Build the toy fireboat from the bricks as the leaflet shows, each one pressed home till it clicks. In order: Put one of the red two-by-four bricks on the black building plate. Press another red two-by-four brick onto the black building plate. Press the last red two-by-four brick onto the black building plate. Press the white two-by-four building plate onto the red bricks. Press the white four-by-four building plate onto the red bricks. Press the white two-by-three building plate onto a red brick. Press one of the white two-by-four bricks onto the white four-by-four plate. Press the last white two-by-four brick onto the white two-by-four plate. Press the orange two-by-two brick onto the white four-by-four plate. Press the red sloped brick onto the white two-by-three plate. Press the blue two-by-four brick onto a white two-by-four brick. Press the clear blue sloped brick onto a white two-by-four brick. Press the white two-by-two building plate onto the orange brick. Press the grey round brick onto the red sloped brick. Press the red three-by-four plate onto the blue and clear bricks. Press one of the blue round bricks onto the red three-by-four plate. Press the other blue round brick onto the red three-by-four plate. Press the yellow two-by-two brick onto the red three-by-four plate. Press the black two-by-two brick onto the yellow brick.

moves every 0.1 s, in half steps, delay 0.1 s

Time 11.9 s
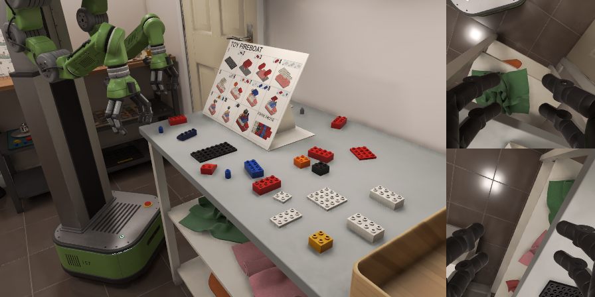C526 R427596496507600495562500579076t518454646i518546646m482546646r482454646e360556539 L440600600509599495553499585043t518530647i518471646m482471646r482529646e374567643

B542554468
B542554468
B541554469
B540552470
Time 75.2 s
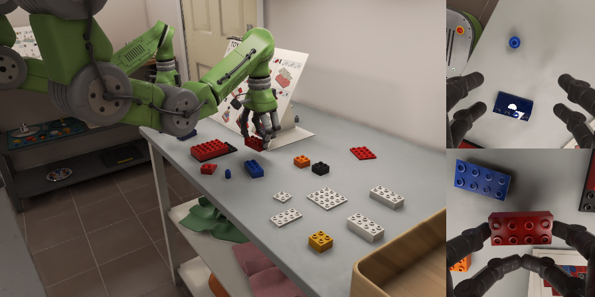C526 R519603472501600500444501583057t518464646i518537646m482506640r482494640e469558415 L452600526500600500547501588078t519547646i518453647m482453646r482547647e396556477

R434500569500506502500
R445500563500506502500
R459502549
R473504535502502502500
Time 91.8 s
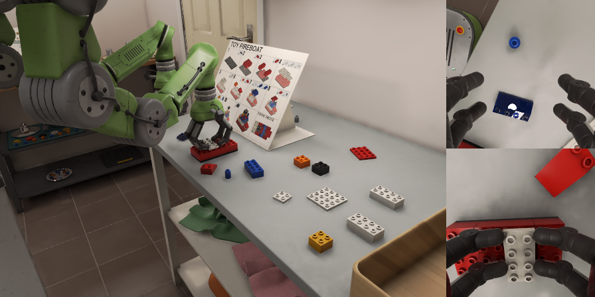C526 R485611479500600500412500452026t518478630i518520630m482520630r482479630e453561410 L452600527500600500547500588078t519547646i518453647m482453646r482547647e396555476

R500502498
R500506498
R500508498
R499512496
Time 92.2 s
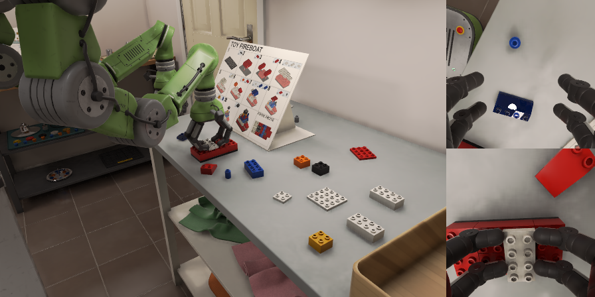C526 R484611479501600500412500452026t518478630i518520629m482520630r482479630e453562410 L451600526500600500547500588078t519547646i518453647m482453646r482547647e396555477

R499516496
R499520494
R497520494t500502500
hold
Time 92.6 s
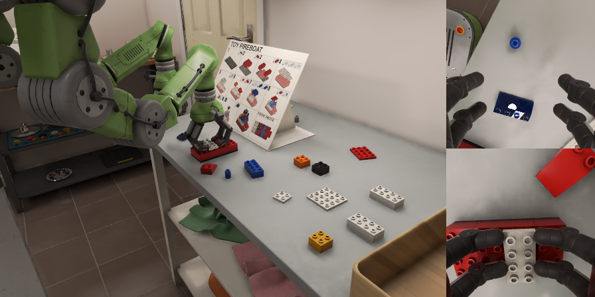C526 R485612479501600501412501452026t518478629i518520628m482521629r482479629e453562410 L451600526500600500547500588078t519547646i518453647m482453646r482547647e396555477

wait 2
R499514496t500501500i500497500m500497500r500503500
R499510496t500499500i500499500m500499500r500501500
R499508496i500501500m500501500r500499500
R500506498t500498500i500502500m500502500r500498500
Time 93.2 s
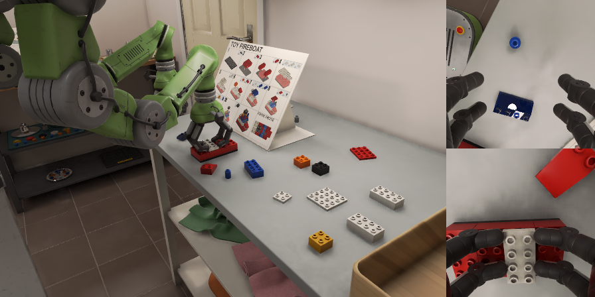C526 R484612479501600501412501452026t518477629i518520629m482521629r482478629e453562410 L451600526500600500547500588078t519547646i518453647m482453646r482547647e396555477

R500502498t500497500i500503500m500503500r500497500
R498498498498500500500i500503500
R498496498t500497500m500502500r500498500
hold
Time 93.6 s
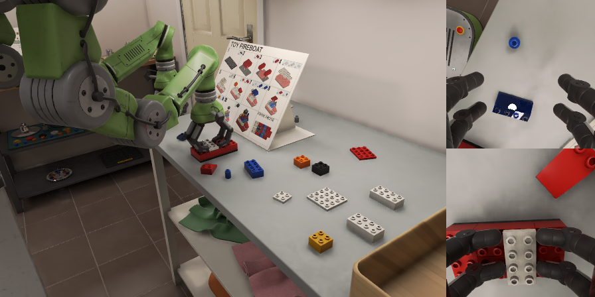C526 R485612479500600499412500452032t518475629i518522629m482523628r482476628e453562410 L452600527500600499547501588078t519547646i518453647m482453646r482547647e396555477

R500496498t500499501i500502501m500502501r500499501
R500494498m500502502r500499502
R500492498i500502502r500499502
R500492500i500502501r500499501
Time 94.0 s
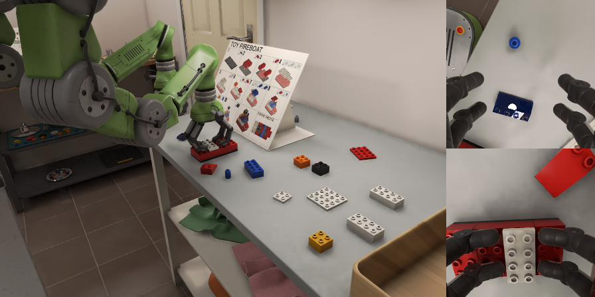C526 R484612479500600499412500452035t518473630i518525629m482525629r482475629e453561410 L452600527500600500547500588078t519547646i518453647m482453646r482547647e396555476

R500488498t500501501
R498486498
R498492498
hold
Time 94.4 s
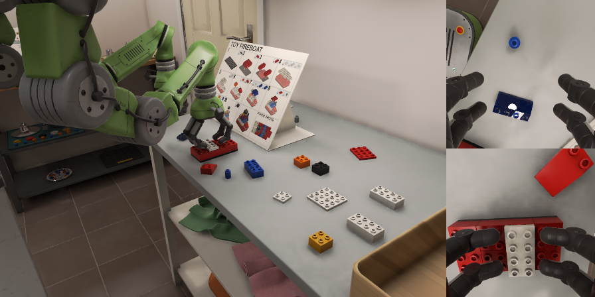C526 R485609479500600499412500452037t518474631i518526630m482526630r482474630e453561411 L452600527500600500547501588078t519547646i518453647m482453646r482547647e396555477

hold
Rt500505500i500495500m500495500r500505500
hold
Rm500495500
Rt500502500i500495500m500495500r500505500
